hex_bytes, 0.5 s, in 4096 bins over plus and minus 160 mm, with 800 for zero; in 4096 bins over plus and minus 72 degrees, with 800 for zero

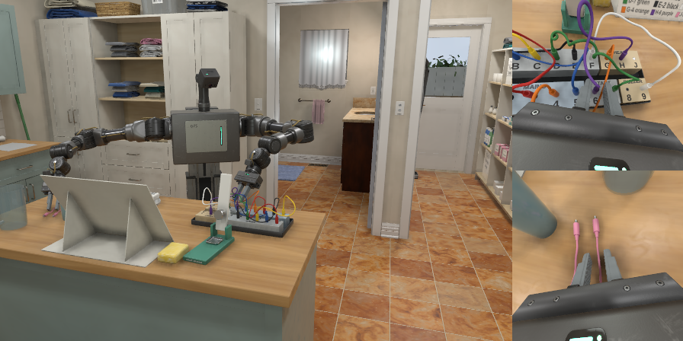R -908 615 1728, 7 74 -66, -100 0 -10, 24. L -75 540 1623, -43 68 -59, -81 -1 59, 22. Base. Camera 631, 0 25 97, 100 0 0

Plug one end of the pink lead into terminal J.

800800800800800800C9983C803794800800800CDE800800800
